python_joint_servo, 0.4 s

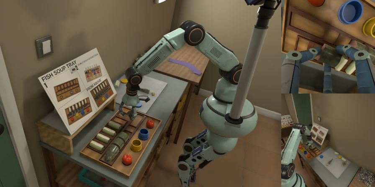R joints -38 45 86 -6 44 -41, 439 354 112, 0 0 -100, 11 99 0, 39, tips 0 -25 146, 26 13 147, -26 13 147. Torso joints 291. Base. Camera 94 1201 885, 27 -78 -56, -91 -40 11
arm.servo_j([-0.659, 0.788, 1.494, -0.111, 0.767, -0.722])
arm.gripper.move(0.039)
arm.move_thumb(0.000, -0.025, 0.146)
arm.move_index(0.026, 0.013, 0.147)
arm.move_middle(-0.026, 0.013, 0.147)
torso.move(0.291)
base.move(0.000, 0.000, 0.000)

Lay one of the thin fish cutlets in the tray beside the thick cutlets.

arm.servo_j([-0.737, 0.922, 1.398, -0.121, 0.732, -0.731])
arm.gripper.move(0.024)
arm.move_thumb(0.000, -0.019, 0.143)
arm.move_index(0.013, 0.008, 0.143)
arm.move_middle(-0.012, 0.008, 0.142)
